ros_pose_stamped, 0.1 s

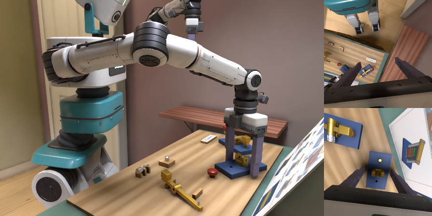R 589 -204 27, 0 -1 -100, 55 -84 1, 96. L 422 124 322, 0 0 -100, 0 100 0, 128. Base. Camera 444 -926 359, -13 97 -22, 99 14 0
right_pose: {position: {x: 0.5890, y: -0.2043, z: 0.0269}, orientation: {x: 0.959, y: 0.284, z: 0.001, w: 0.004}}
right_gripper: {position: 0.0964}
left_pose: {position: {x: 0.4225, y: 0.1237, z: 0.3217}, orientation: {x: 0.000, y: 1.000, z: 0.000, w: 0.000}}
left_gripper: {position: 0.1280}
base: {forward: 0.0000, left: 0.0000, turn_left: 0.000}

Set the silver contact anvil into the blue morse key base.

right_pose: {position: {x: 0.5890, y: -0.2043, z: 0.0329}, orientation: {x: 0.959, y: 0.285, z: 0.001, w: 0.004}}
left_pose: {position: {x: 0.4225, y: 0.1237, z: 0.3218}, orientation: {x: 0.000, y: 1.000, z: 0.000, w: 0.000}}
base: {forward: -0.0002, left: 0.0000, turn_left: 0.000}
